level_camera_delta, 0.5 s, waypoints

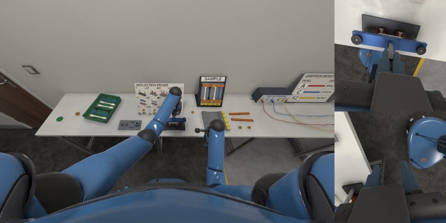R 270 764 296, 0 100 0, -4 0 -100, 40. L 52 705 490, 1 100 0, 100 -1 0, 9. Base. Head 0 54. Camera 897, 0 81 59, 100 0 0

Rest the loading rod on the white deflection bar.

R500500500 L499513500500500501491 B500500500
